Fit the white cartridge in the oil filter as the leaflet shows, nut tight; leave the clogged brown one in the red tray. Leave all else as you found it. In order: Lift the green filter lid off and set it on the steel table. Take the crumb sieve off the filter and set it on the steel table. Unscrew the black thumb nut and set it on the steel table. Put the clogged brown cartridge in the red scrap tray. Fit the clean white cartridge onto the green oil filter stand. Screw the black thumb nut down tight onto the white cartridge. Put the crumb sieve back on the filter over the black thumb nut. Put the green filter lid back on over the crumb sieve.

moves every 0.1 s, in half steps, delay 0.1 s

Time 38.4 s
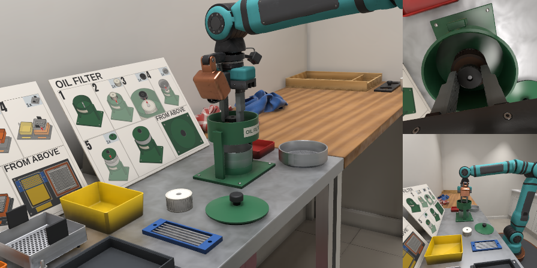C516 R514568511500600500590500457032

R502496499500358500500
R501496498500358500500
R502496498500364500500
R502496498500402500500
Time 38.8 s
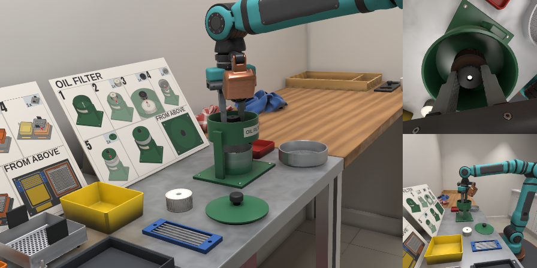C516 R514568511500600500593500536032

R501496498500446500500
hold
hold
hold
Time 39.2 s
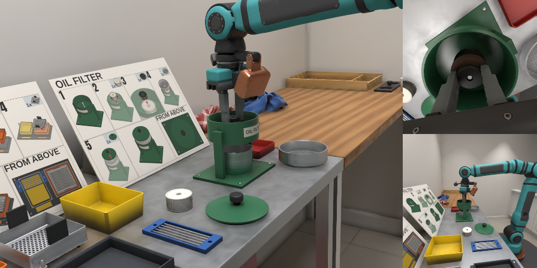C516 R514568511500600500582500557032

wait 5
R501496498500500500511
hold
hold
hold
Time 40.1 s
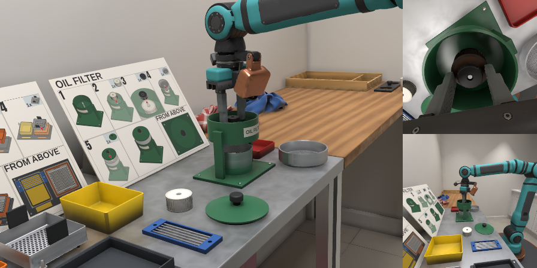C516 R514568511500600500582500557043

R501498498500526500500
R501498498500568500500
R501498498500610500500
R501498498500634500500
R503498499499642502500
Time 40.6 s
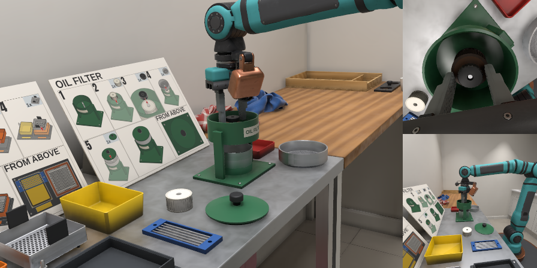C516 R514568511500600500599500511043

R502498500500642502500
R502498500500642502500
R502498499500642500500
R501498497500644500500
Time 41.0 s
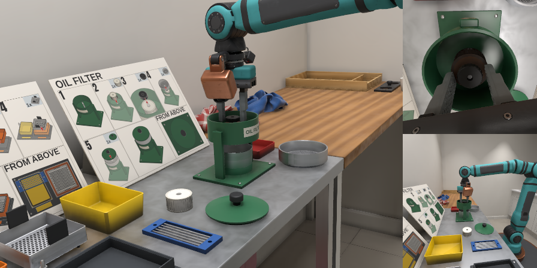C516 R514568511500600500575500434043

R502498499500644500500
R501498498500644500500
R501498498500642500500
R500498498500642500500
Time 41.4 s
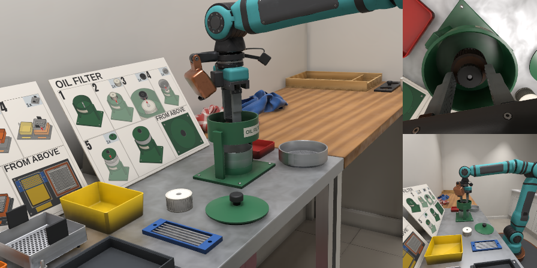C516 R514568511500600500512500401043

R502496498502642500500
R502496500502644500500
R502498499502644499500
R502498499500644500500
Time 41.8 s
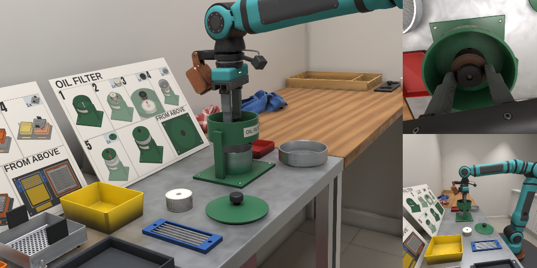C516 R514568511500600500428500431043

R501498499501642501500
R501498498502642501500
R501498498500642500500
R500498498500644500500
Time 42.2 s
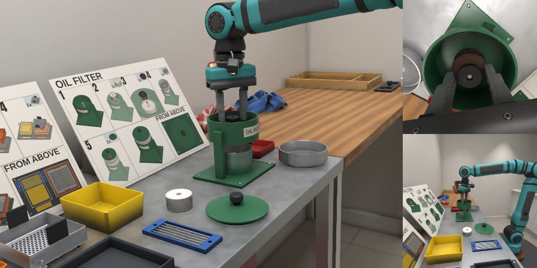C516 R514568511500600500400500506043

R502498498500644500500
R502498499500642500500
R502498499500642500500
R502498499500642500500
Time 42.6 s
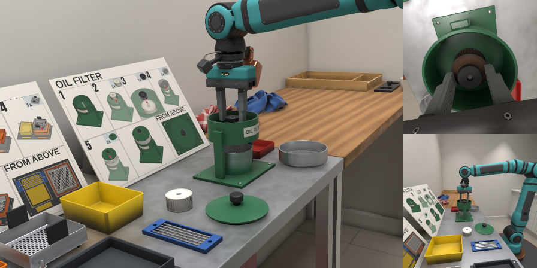C516 R514568511500600500429500571043

R501498498498644499500
R501498498498644499500
R501498498500644500500
R500498498500618500500
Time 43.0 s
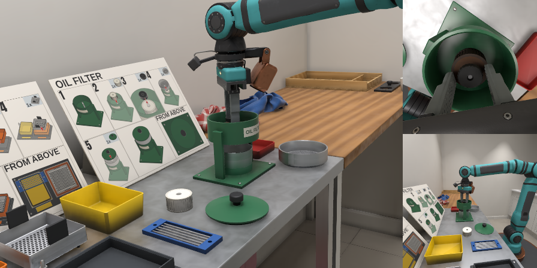C516 R514568511500600500505500600043

R502498498500574500500
R502498499
hold
R502498499500502500460
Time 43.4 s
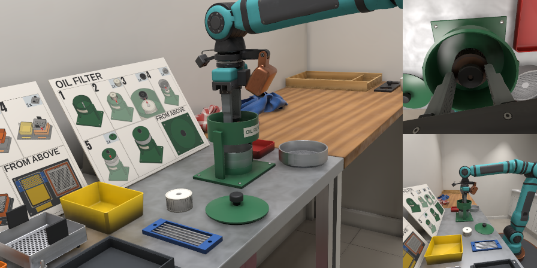C516 R514568511500600500546500589043

R502498499500500500460
R502498499500500500460
R502498499500498500490
R501498497500474500490
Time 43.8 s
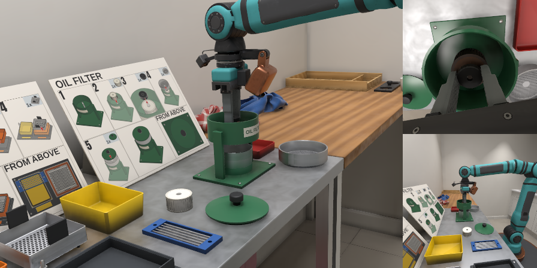C516 R514568511500600500546500589032

R501498497500430500490
R501498497500390500500
R501498497500368500500
R502498498500360500500
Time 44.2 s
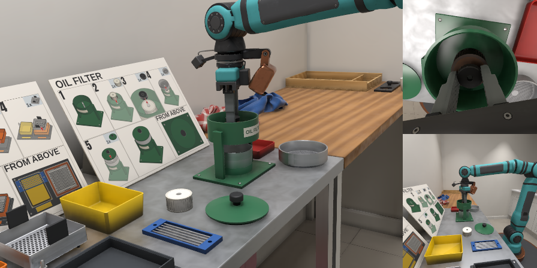C516 R514568511500600500507500600032

R502498498500358500500
R500498498500356500500
R501498498500356500500
R501498498500356500500
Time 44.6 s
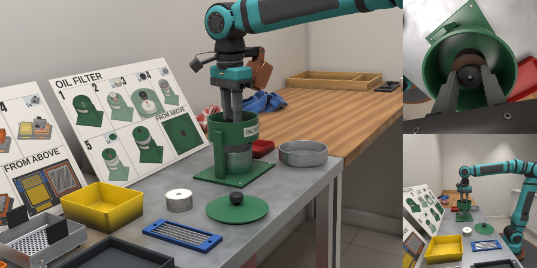C516 R514568511500600500432500573032

R502498499500358500500
R502498499500358500500
R502498499500358500500
R500498500500356500500
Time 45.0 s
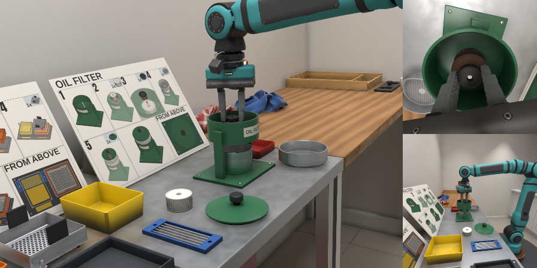C516 R514568511500600500400500500032

R500498500500356500500
R501498498500356500500
R501498498500356500500
R500498500500356500500
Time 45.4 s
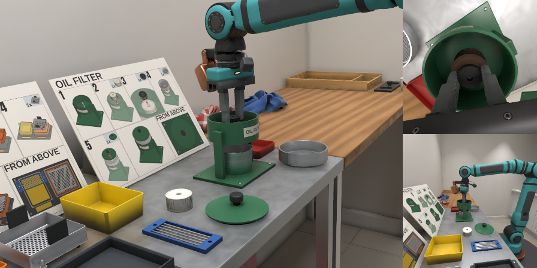C516 R515568511500600500433500426032

R500498500500358500500
R499498498500358500500
R500498498500358500500
R500498498500356500500
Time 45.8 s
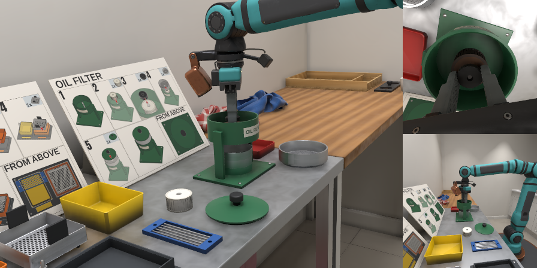C516 R515568511500600500509500400032

R500498498498356500500
R501498498498356499500
R501498498498356499500
R500498497499358499500
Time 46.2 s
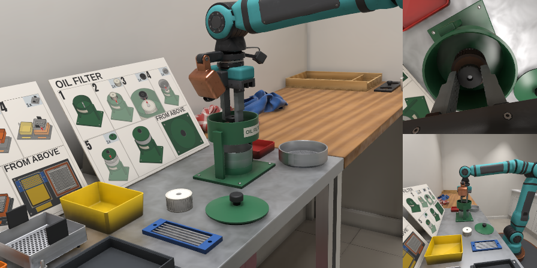C516 R514568511500600500585500448032

R501498497500358500500
R501498497500358500500
R500498498500356498500
R500498498500380498500
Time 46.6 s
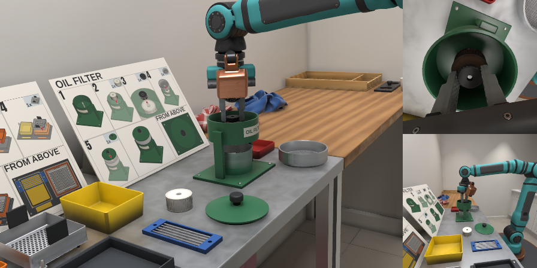C516 R514568511499600500599501517032

R501498498500424500500
hold
hold
hold
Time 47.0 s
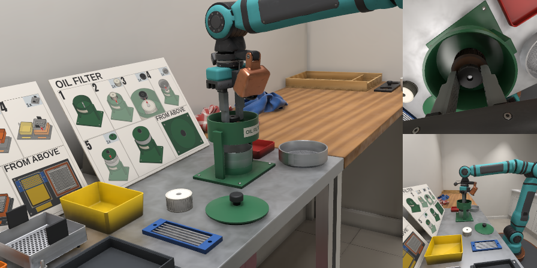C516 R514568511500600500582500557032

hold
R501498498500500500511
hold
hold
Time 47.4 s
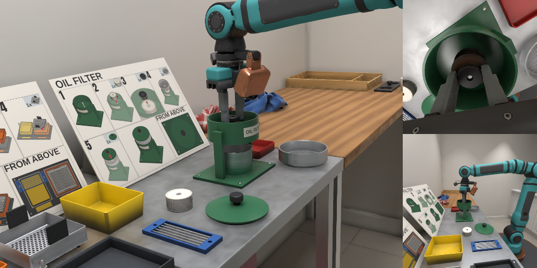C516 R514568511500600500582500557043

hold
R501498498500508500500
R501498498500546500500
R501498498500590500500
R501498498500624500500
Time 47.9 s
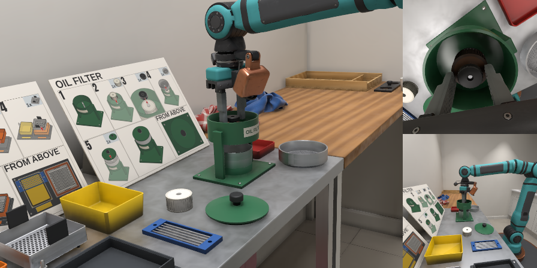C516 R514568511500600500589500546043

R503498499500638500500
R502498498500642500500
R502498498500644500500
R502496498500644500500
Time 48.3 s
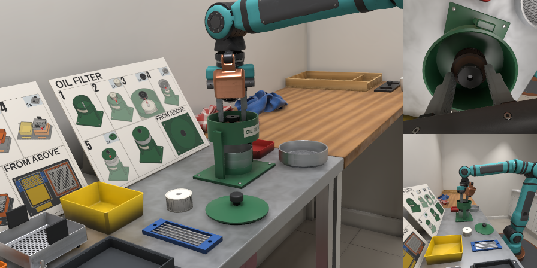C516 R514568511500600500595500470043

R502498499500644500500
R502498499500644500500
R501498499501642501500
R501498498502642501500
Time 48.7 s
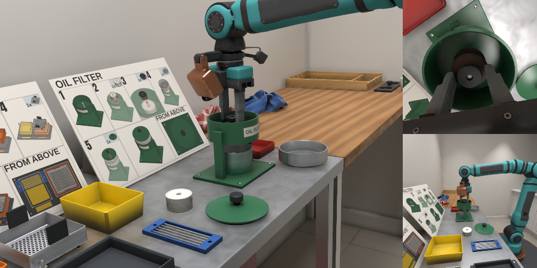C516 R514568511500600499542499409043

R501498498502642501500
R502498500500644500500
R502498500500644500500
R502498499500644500500
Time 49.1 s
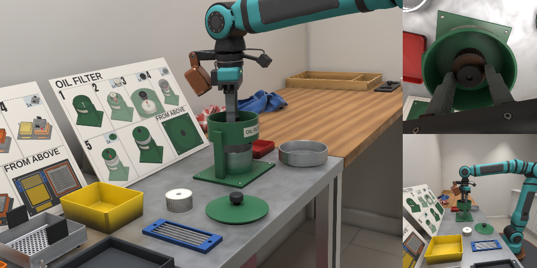C516 R514568511500600500462500408043

R501498497500642500500
R500498497500642500500
R501498498500642500500
R501498498501644498500
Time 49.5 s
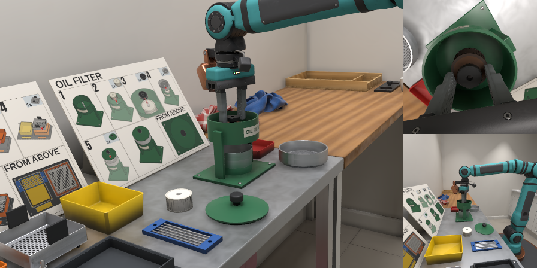C516 R514568511500600500403500475043

R502498499500644498500
R502498498500644500500
R502496500500642500500
R502496499500642500500
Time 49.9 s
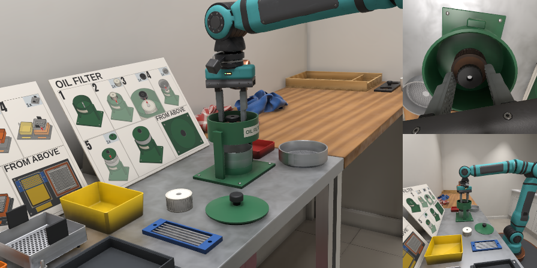C516 R514568511500600500411500546043

R500498500500642500500
R501498499501644499500
R501498498501644498500
R501498498500644500500
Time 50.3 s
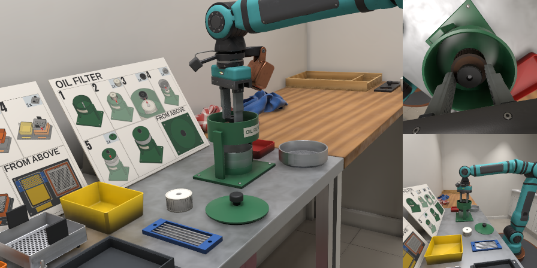C516 R514568511500600500484500599043

R500498498500634500500
R502498498500596500500
R502498500500552500500
R502498499
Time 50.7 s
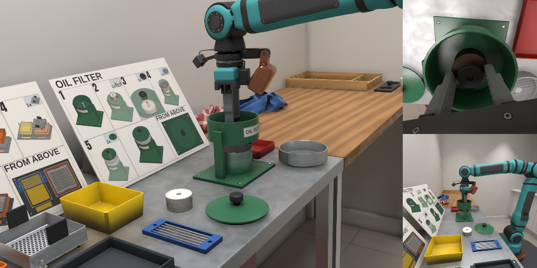C516 R514568511500600500544500590043

R502498499498504501460
R502498499500500500460
R501498497500500500467
hold
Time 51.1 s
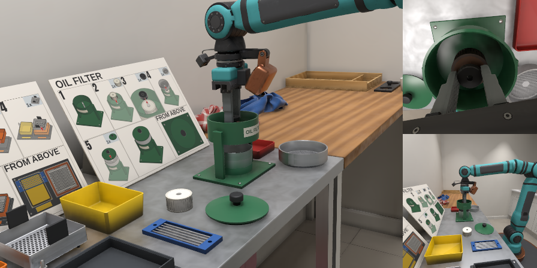C516 R514568511500600500546500589032

R501498497500492500500
R502498499500454500500
R502498499500410500500
R502498499500376500500
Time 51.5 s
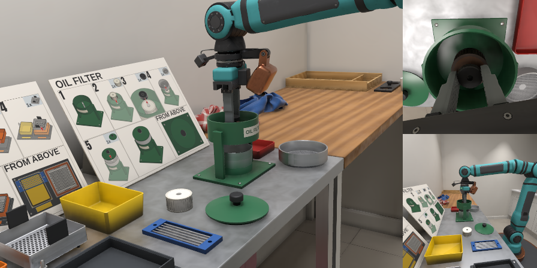C516 R514568511500600500517500599032

R501498498500362500500
R502498498500360500500
R500498498500358500500
R501498498500358500500
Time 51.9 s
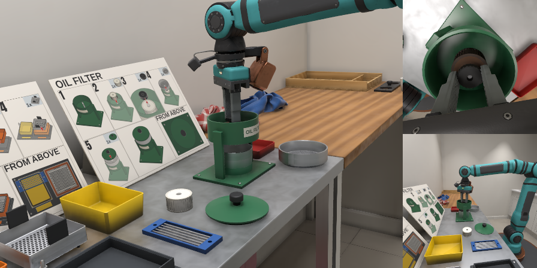C516 R514568511500600500440500580032

R501498498500358500500
R501498499500358500500
R502498499500358500500
R502498499500358500500
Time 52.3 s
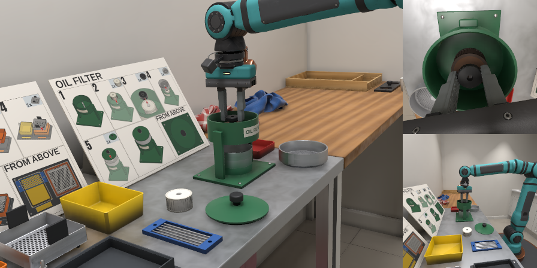C516 R514568511500600500402500521032

R500498500500358500500
R500498498500358500500
R500498498500358500500
R501498498500358500500
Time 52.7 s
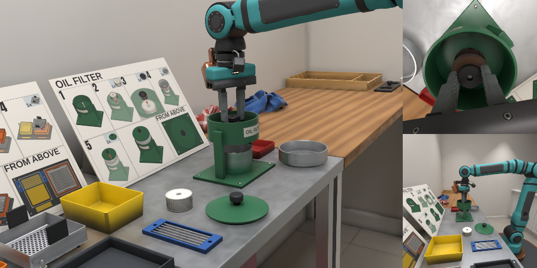C516 R514568511500600500418500443032

R501498498500358500500
R501498499500358500500
R500498500500358500500
R499496498500358500500
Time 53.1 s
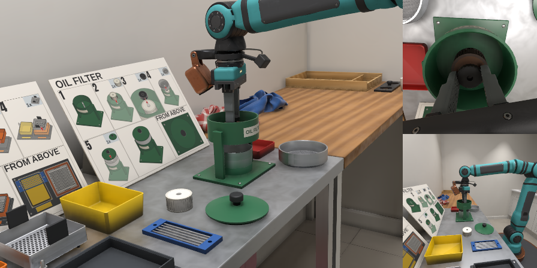C516 R515568511500600500486500401032

R500496498500358500500
R500496498500358500500
R501494498500358500500
R501494498500358500500
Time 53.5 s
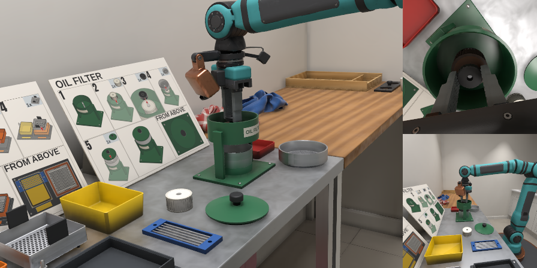C516 R514568511500600500563500422032

R501494498500366500500
R502496499500404500500
R500496500500448500500
hold
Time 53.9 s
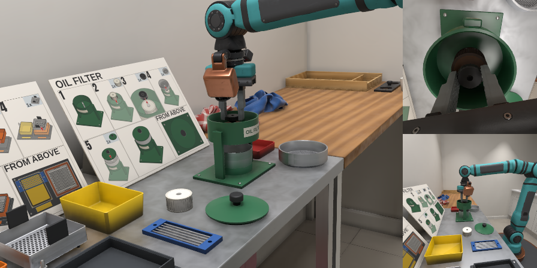C516 R514567511500600500596500472032

hold
R501498498
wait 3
R502500499
hold
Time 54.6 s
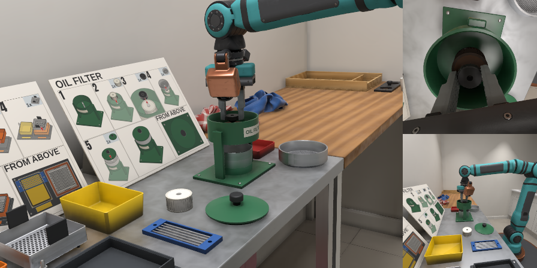C516 R514567511500600500597500474032

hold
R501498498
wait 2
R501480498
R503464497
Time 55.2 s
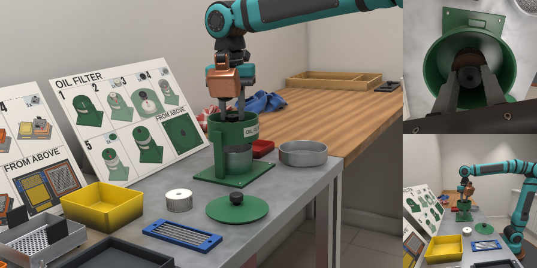C516 R514567511500600500597500474032

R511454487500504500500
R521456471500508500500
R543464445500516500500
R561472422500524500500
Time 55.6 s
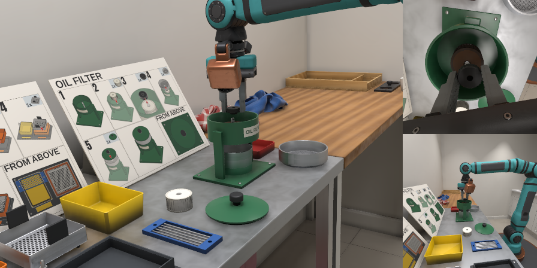C516 R516561509500600500596500471033

R571484406500530500500
R572500404500532500500
R565528411498534501500
R561556421498536501500
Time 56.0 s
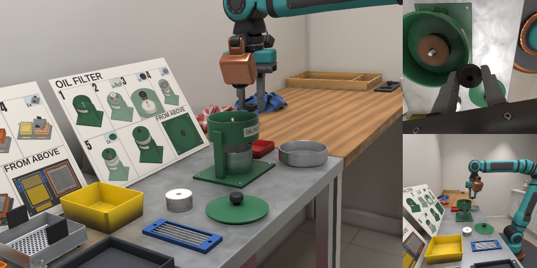C516 R527559494500600501590500456032

R552586435498538501500
R543608447500538500500
R531622460500538500500
R523628470500538500500
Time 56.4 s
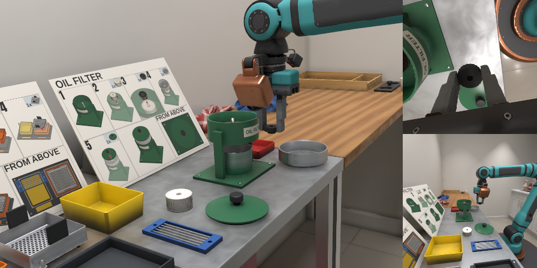C516 R536573483500600500578500437032

R514622480500532500500
R509608489500526500500
R506580494500518500500
R503556497
